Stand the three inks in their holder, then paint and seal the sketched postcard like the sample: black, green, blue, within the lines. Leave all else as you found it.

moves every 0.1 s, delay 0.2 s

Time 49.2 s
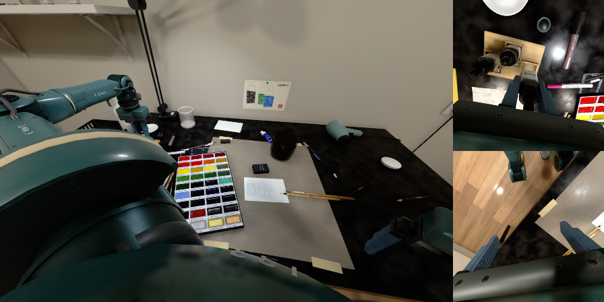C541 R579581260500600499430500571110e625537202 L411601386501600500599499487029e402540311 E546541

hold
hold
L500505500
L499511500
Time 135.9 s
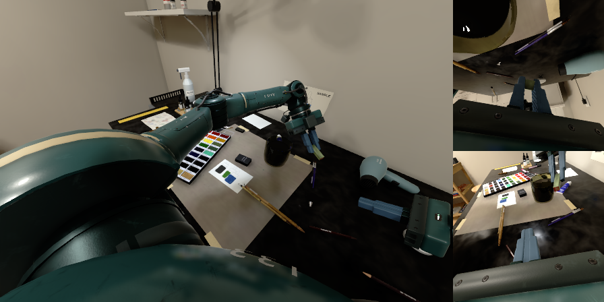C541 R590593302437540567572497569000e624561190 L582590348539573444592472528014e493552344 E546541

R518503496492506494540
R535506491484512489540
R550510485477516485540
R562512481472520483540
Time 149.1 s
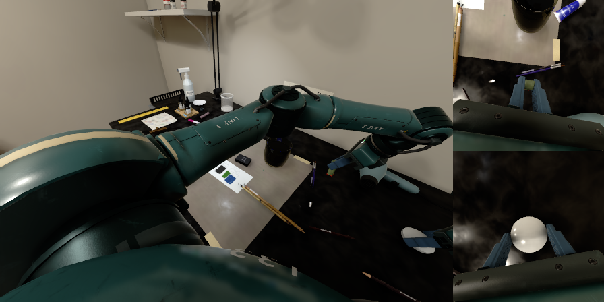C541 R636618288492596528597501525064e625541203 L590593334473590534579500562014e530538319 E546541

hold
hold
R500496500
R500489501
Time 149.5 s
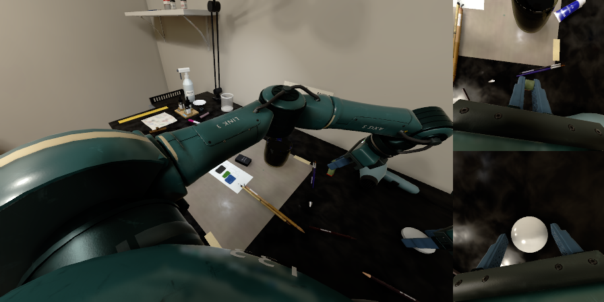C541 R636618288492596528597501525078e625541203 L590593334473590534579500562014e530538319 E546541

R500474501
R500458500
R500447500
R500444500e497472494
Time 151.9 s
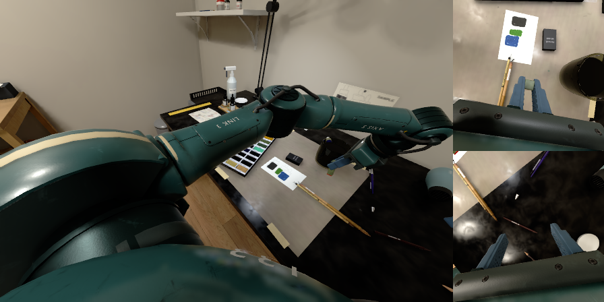C541 R637587288492596528597501525078e625527200 L590593334473590534579500562014e530538319 E546541

B478513513
B490506506
hold
hold
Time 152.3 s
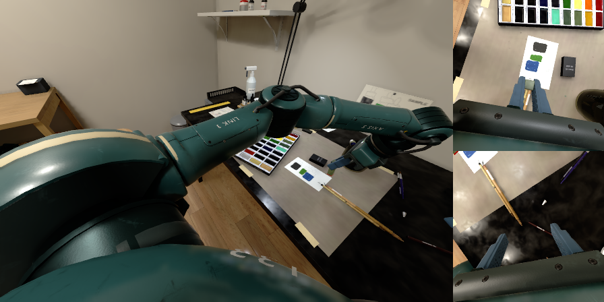C541 R637587288492596528597501525078e625527200 L590593334473590534579500562014e530538319 E546541

hold
hold
hold
hold
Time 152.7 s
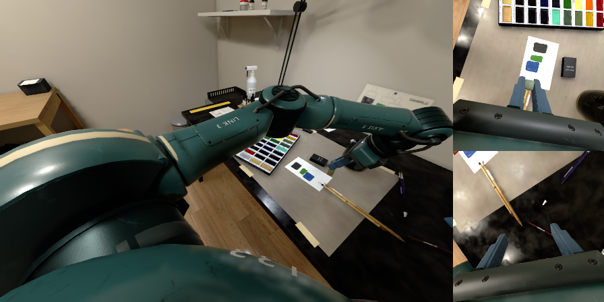C541 R636587288492596528597501525078e624527200 L590593334473590534578500562014e530538319 E546541

L499505500502500501500
L498512501504500503500
L498523502506500505500
L497529503508500506500
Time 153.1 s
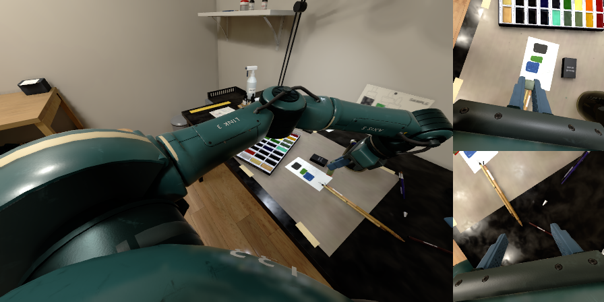C541 R637587288492596528597501525078e624527200 L590595334471589536579500562014e530539318 E546541

L498530502507500505500
L498526501505500503500
L499521501
L500516500
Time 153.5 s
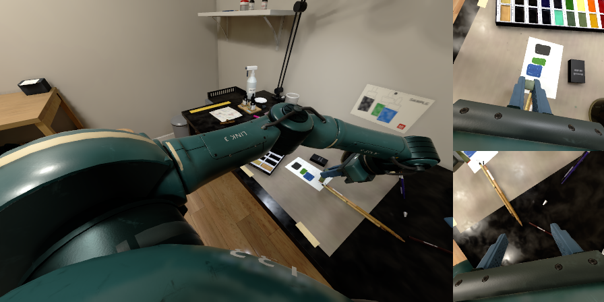C541 R636587288492596528597501525078e624527200 L589605335465583544578500562014e533545314 E546541

L500508500
hold
hold
hold
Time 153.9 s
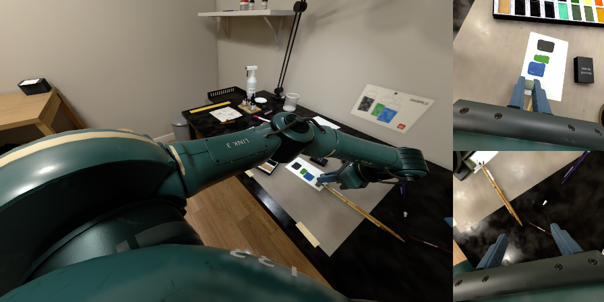C541 R636587288492596528597501525078e624527200 L588611335465582545578500562014e534549312 E546541

hold
L501500500
hold
L501500500
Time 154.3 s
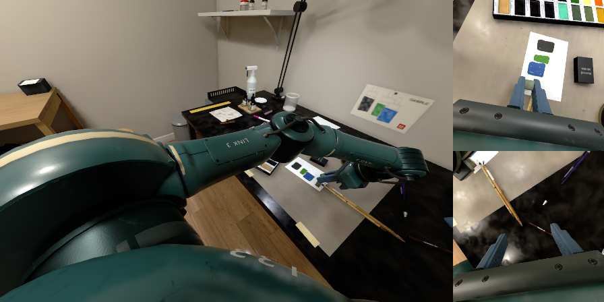C541 R636587288492596528597501525078e624527200 L588611335465583544578500562014e534549312 E546541

hold
hold
hold
hold
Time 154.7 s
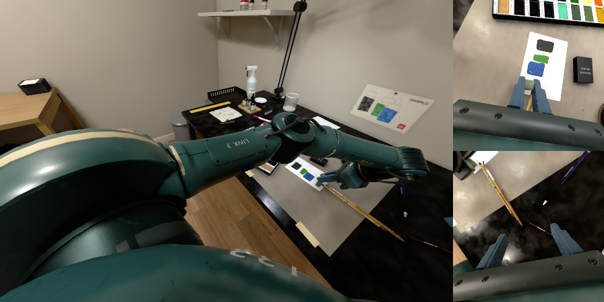C541 R636587288492596528597501525078e624527200 L589611335465583544578500562014e534549311 E546541

L500502499
L500503499
L500503500
L500503500
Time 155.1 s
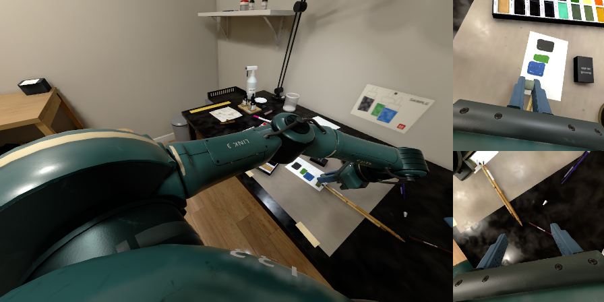C541 R636587288492596528597501525078e624527200 L589612334465583544578500562014e534550311 E546541

L500503500
L500503500
L500504500
L500505500
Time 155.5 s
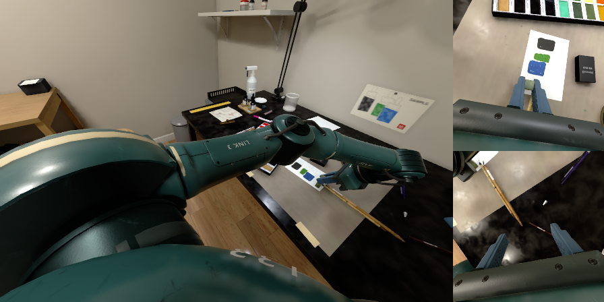C541 R636587288492596528597501525078e624527200 L589612335465583545578500562014e535550311 E546541

L500500500
hold
hold
hold
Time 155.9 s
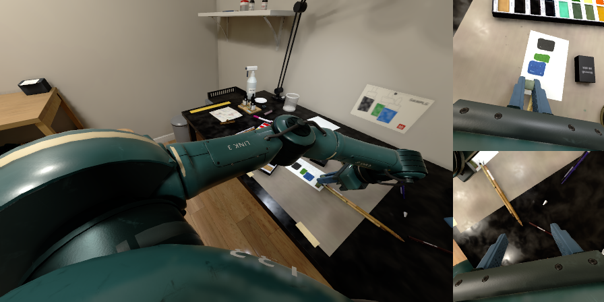C541 R637587289492596528597501525078e624527200 L589612334465582545578500562014e535550311 E546541

hold
hold
L500497500
L500493500
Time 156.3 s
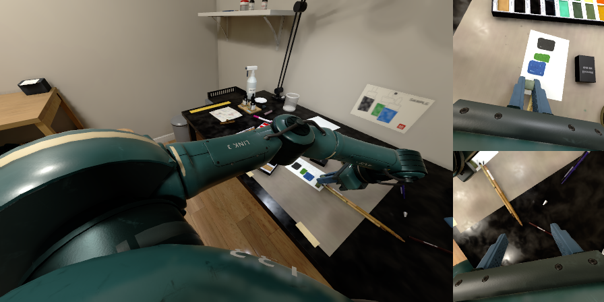C541 R636587288492596528597501525078e624527200 L589612334465583544578500562014e535550311 E546541

L501490500
L500488500
L500486500500500501500
L500486500
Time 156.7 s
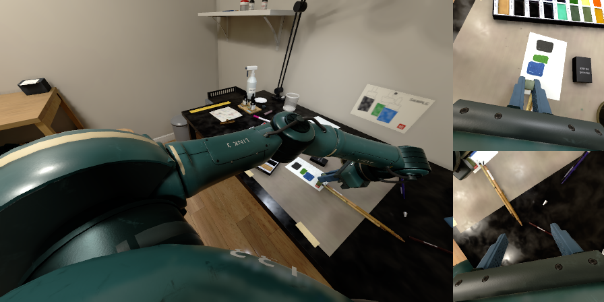C541 R636587288492596528597501525078e624527200 L589610335465583544578499562014e534549311 E546541

L500490500
hold
hold
hold
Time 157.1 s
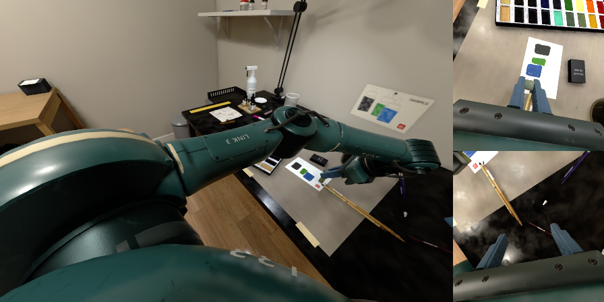C541 R636587288492596528597501525078e624527200 L589605334465582544578500562014e534546312 E546541

hold
hold
hold
L499501500
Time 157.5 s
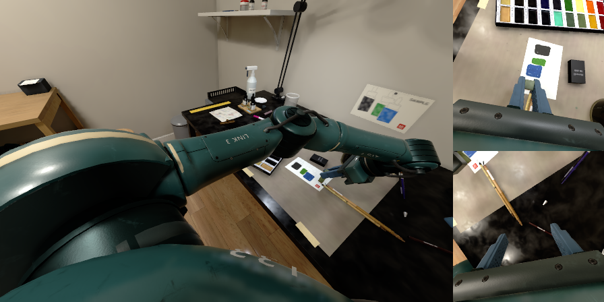C541 R636587288492596528597501525078e624527200 L589605335465582544578500562014e534546312 E546541

hold
hold
hold
L495498504500501500500
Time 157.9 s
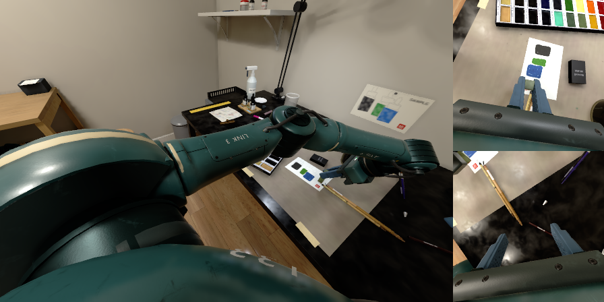C541 R636587288492596528597501525078e624527200 L589605335465582544578500562014e534546312 E546541

L487497511
L475494523500501500500
L465493533500501500500
L457492541500502500500
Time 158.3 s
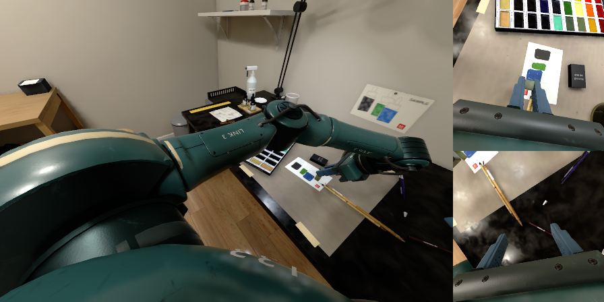C541 R636587288492596528597501525078e624527200 L583604339465582545579500561014e529544320 E546541

L452493544499502500500
L451494545499502500500
L450494546500502500500
L451496545500502500500
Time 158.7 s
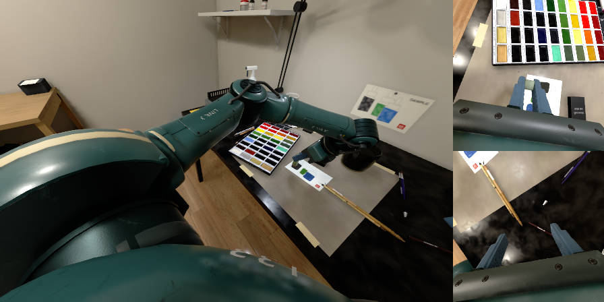C541 R636587288492596528597501525078e624527200 L567601354467583546581500559014e515540333 E546541

L451497545500502501500
L452498545500502501500
L451498546500502500500
L451499545500502500500e453496509
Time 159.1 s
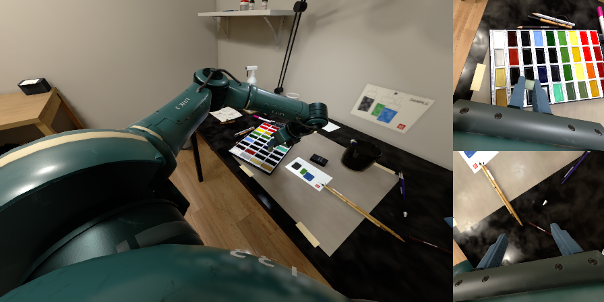C541 R636587288492596528597501525078e624527200 L544600375468582547583500556014e488536346 E546541

L451500545501503500500e455495505
L451501545
L451501545500502500500
L451501545500502500500
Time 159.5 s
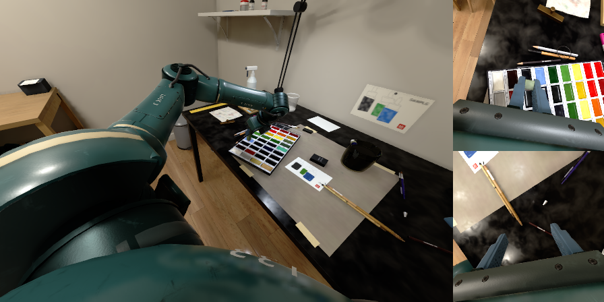C541 R636587288492596528597501525078e624527200 L523599394470582548585500553014e469535349 E546541

L451503546500503500500
L451505545500503500500
L451505546
L451506545501502500500e484505498
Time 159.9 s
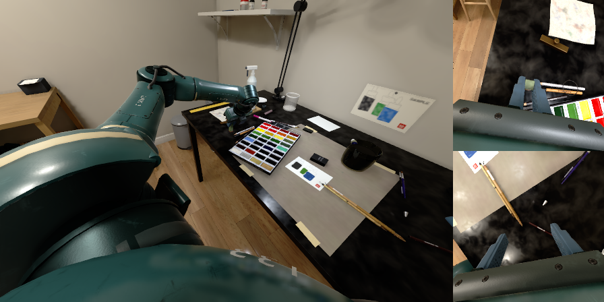C541 R636587288492596528597501525078e624527200 L503600413472583548587500550014e456537348 E546541

L452507545501502500500e490503498
L456509541501503500500
L462512535
L476517522500501500500
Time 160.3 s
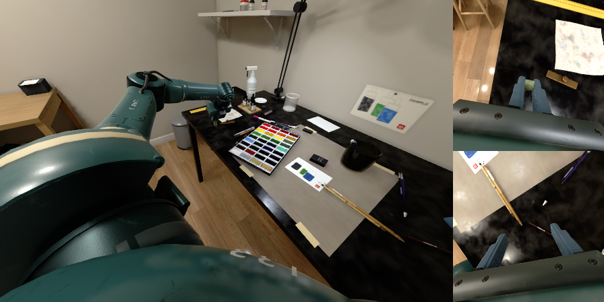C541 R636588288492596528597501525078e624527200 L483604431474583550588500547014e451540347 E546541

L491520510
L500518502
L501513500
hold
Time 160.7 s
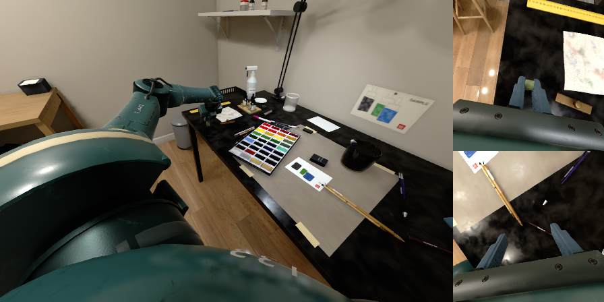C541 R636588288492596528597501525078e624527200 L476611437474583550588500547014e453544347 E546541

hold
hold
L501502499500500500522
hold
